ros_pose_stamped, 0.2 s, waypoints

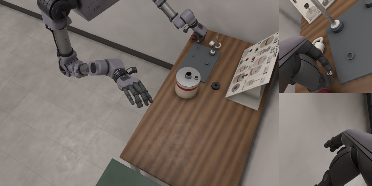R 524 -238 465, 83 -30 -46, 49 0 87, 96, tips 15 -12 123, 26 105 124, 5 106 125, -16 106 122, -40 102 103. L 285 552 30, -7 10 -99, -91 -42 2, 2, tips 15 -33 124, 21 -57 126, 5 -44 70, -11 -40 62, -27 -38 57. Base. Camera 850 -522 1240, -40 34 -85, 72 69 -7
right_pose: {position: {x: 0.5244, y: -0.2379, z: 0.4649}, orientation: {x: 0.656, y: 0.550, z: 0.262, w: 0.447}}
right_gripper: {position: 0.0960}
right_thumb: {thumb_x: 0.0150, thumb_y: -0.0120, thumb_z: 0.1231}
right_index: {index_x: 0.0259, index_y: 0.1054, index_z: 0.1244}
right_middle: {middle_x: 0.0050, middle_y: 0.1063, middle_z: 0.1253}
right_ring: {ring_x: -0.0161, ring_y: 0.1062, ring_z: 0.1217}
right_little: {little_x: -0.0397, little_y: 0.1020, little_z: 0.1032}
left_pose: {position: {x: 0.2855, y: 0.5521, z: 0.0297}, orientation: {x: -0.842, y: 0.536, z: 0.056, w: 0.025}}
left_gripper: {position: 0.0024}
left_thumb: {thumb_x: 0.0147, thumb_y: -0.0330, thumb_z: 0.1244}
left_index: {index_x: 0.0213, index_y: -0.0572, index_z: 0.1259}
left_middle: {middle_x: 0.0050, middle_y: -0.0437, middle_z: 0.0701}
left_ring: {ring_x: -0.0114, ring_y: -0.0403, ring_z: 0.0618}
left_little: {little_x: -0.0272, little_y: -0.0383, little_z: 0.0565}
base: {forward: 0.0000, left: 0.0000, turn_left: 0.000}

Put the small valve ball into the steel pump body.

right_pose: {position: {x: 0.5243, y: -0.2378, z: 0.4648}, orientation: {x: 0.656, y: 0.549, z: 0.262, w: 0.447}}
left_pose: {position: {x: 0.2875, y: 0.5486, z: 0.0347}, orientation: {x: -0.839, y: 0.541, z: 0.055, w: 0.025}}
left_gripper: {position: 0.0003}
left_thumb: {thumb_x: 0.0157, thumb_y: -0.0364, thumb_z: 0.1236}
left_index: {index_x: 0.0214, index_y: -0.0532, index_z: 0.1247}
left_middle: {middle_x: 0.0050, middle_y: -0.0437, middle_z: 0.0700}
left_ring: {ring_x: -0.0114, ring_y: -0.0403, ring_z: 0.0617}
left_little: {little_x: -0.0270, little_y: -0.0384, little_z: 0.0564}
base: {forward: 0.0001, left: -0.0001, turn_left: 0.000}
